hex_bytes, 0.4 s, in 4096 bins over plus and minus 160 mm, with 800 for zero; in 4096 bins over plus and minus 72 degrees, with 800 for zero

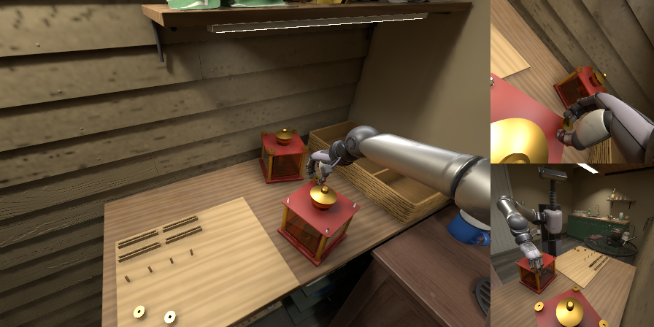R 209 436 493, 1 100 -1, -39 2 92, 20, tips 13 20 104, 20 53 105, 5 53 106, -8 34 55. Base. Camera 593, 0 61 79, 100 0 0

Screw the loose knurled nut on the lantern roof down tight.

7ED7FF80E801808CD6FDD80A89A7E07F17AF7F47FA7B87DE8008007D7800800800
